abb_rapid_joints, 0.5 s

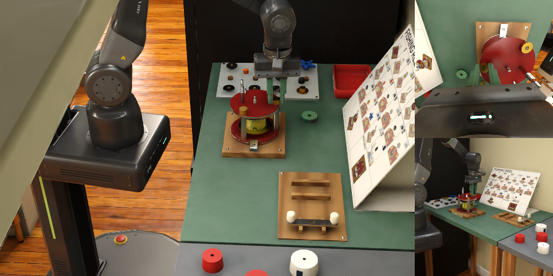R joints -20 27 97 0 56 -86, 478 80 115, 0 0 -100, -96 -27 0, 19. Torso joints 464. Base. Camera 728 -1367 1041, -24 78 -58, 96 26 -4
MoveAbsJ [-19.6,26.9,97.3,0.1,55.9,-86.2], vmax, fine, tool0;
g_MoveTo 18.7;
Set_torso [463.8];
Set_base [0.0,0.0,0.0];

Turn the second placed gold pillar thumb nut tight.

MoveAbsJ [-19.6,26.8,97.5,0.1,55.7,-21.1], vmax, fine, tool0;
g_MoveTo 0.0;
Set_base [-0.2,0.1,0.0];
